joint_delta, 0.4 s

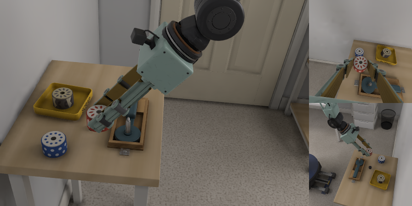R joints -1 50 120 0 -30 0, 903 19 119, 64 2 -77, 2 -100 0, 57. Torso joints 164. Camera 786 623 609, 0 -80 -60, -100 -5 7

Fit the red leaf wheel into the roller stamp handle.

R531493571509435493491
